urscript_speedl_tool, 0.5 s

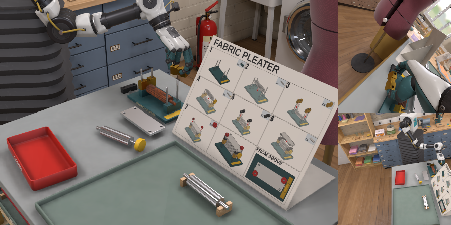R 24 696 1413, -4 100 -6, 77 -1 -64, 44, tips 15 18 125, 24 83 126, 6 71 123, -11 43 56, -22 42 51. Base. Camera 786, 0 52 85, 100 0 0

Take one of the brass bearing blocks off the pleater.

speedl(in_tool([0.012, -0.003, 0.115, 0.00, -0.01, 0.02]), a=5)
rq_move(175)
set_thumb([0.000, -0.002, 0.000])
set_index([0.000, 0.003, 0.000])
set_middle([0.000, 0.002, 0.000])
set_ring([0.000, 0.000, 0.000])
set_little([0.000, 0.000, 0.000])
set_base([0.000, 0.000, 0.000])
